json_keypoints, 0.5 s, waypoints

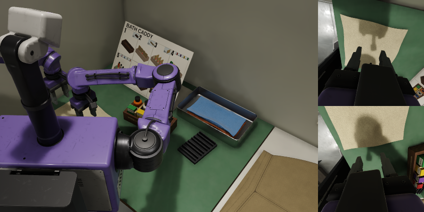R 413 23 118, 0 0 -100, 78 -63 0, 51. L 528 165 118, 0 0 -100, 78 -62 -1, 51. Base. Camera -469 -301 1062, 71 2 -70, 3 -100 0
{"right": {"points": [413.1, 23.2, 237.5, 385.1, 44.9, 117.5, 440.2, 0.3, 117.5]}, "left": {"points": [528.2, 164.1, 237.6, 555.4, 142.5, 117.3, 499.9, 186.6, 117.8]}, "base": [0.0, 0.0, 0.000]}

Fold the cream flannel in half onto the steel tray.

{"right": {"points": [439.3, 40.6, 170.1, 412.0, 63.5, 50.2, 466.3, 18.0, 50.0]}, "left": {"points": [555.7, 182.1, 169.9, 583.1, 160.1, 49.8, 528.4, 205.2, 50.0]}}
